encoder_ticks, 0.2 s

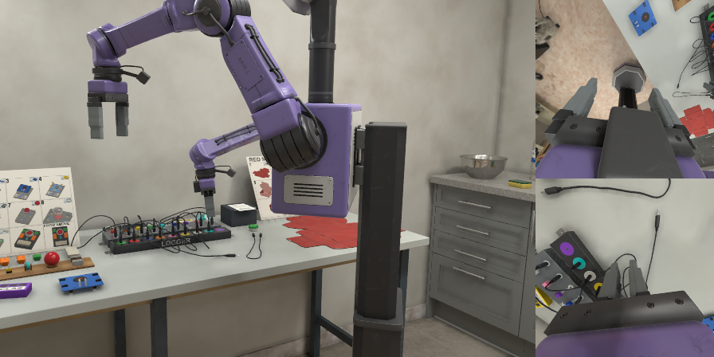R joints 104 62 59 104 -59 -91 41, 468 -319 130, -10 -3 -99, -42 91 2, 19. L joints 156 0 15 79 22 -93 43, 536 150 429, 0 0 -100, 0 -100 0, 94. Torso joints 832. Base. Camera -127 1146 503, 26 -95 -16, -97 -26 1
3226,2753,2720,3226,1380,1018,2512,19,3821,2044,2223,2946,2294,992,2540,94,832,0,0,2048

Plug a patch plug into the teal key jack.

3163,2517,2686,3056,1612,867,2673,19,3820,2044,2223,2947,2293,994,2540,94,833,0,0,2048
